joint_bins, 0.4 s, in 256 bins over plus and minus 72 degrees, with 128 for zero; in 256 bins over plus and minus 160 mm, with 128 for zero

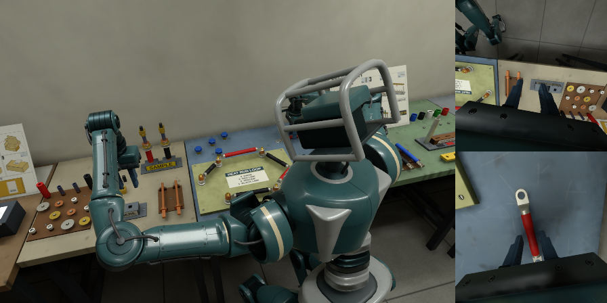R joints 104 53 -113 80 -80 80 -46, 524 -358 26, 0 0 -100, 95 -32 0, 33. L joints 153 72 -124 92 109 -116 -7, 371 449 267, 0 -1 -100, 43 90 -1, 33. Torso joints 270. Base. Camera -287 474 822, 69 -38 -62, -52 -85 -6

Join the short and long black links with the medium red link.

126 128 128 128 127 126 128 76 128 128 128 128 128 128 128 76 128 128 128 128
